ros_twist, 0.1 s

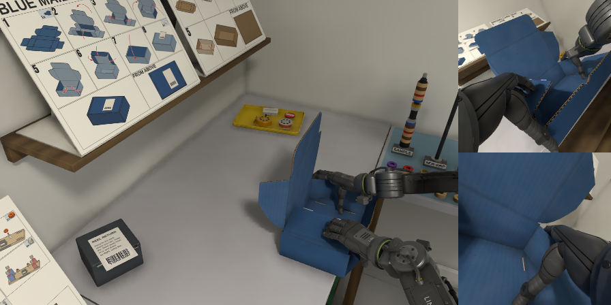R 488 -161 788, 45 10 -89, 87 -26 41, 81, tips 11 -29 91, 18 99 98, 4 100 99, -10 101 95, -24 98 78. L 354 39 846, 40 -32 -86, -85 23 -48, 81, tips 13 23 96, 18 -80 105, 4 -82 105, -11 -80 102, -23 -80 90. Base. Camera 214 721 1507, 48 -69 -54, -82 -57 0

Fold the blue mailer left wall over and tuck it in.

right_twist: {linear: {x: 0.000, y: 0.000, z: 0.000}, angular: {x: 0.00, y: 0.00, z: 0.00}}
right_gripper: {position: 0.081}
right_thumb: {thumb_x: 0.000, thumb_y: 0.000, thumb_z: 0.000}
right_index: {index_x: 0.009, index_y: 0.002, index_z: -0.003}
right_middle: {middle_x: 0.000, middle_y: 0.000, middle_z: 0.000}
right_ring: {ring_x: 0.000, ring_y: 0.000, ring_z: 0.000}
right_little: {little_x: 0.000, little_y: 0.000, little_z: 0.000}
left_twist: {linear: {x: 0.012, y: 0.000, z: 0.011}, angular: {x: 0.00, y: 0.00, z: 0.00}}
left_gripper: {position: 0.076}
left_thumb: {thumb_x: 0.000, thumb_y: -0.010, thumb_z: -0.006}
left_index: {index_x: 0.000, index_y: 0.000, index_z: 0.000}
left_middle: {middle_x: 0.000, middle_y: 0.000, middle_z: 0.000}
left_ring: {ring_x: 0.000, ring_y: 0.000, ring_z: 0.000}
left_little: {little_x: 0.000, little_y: 0.000, little_z: 0.000}
cmd_vel: {linear: {x: 0.000, y: 0.000}, angular: {z: 0.00}}
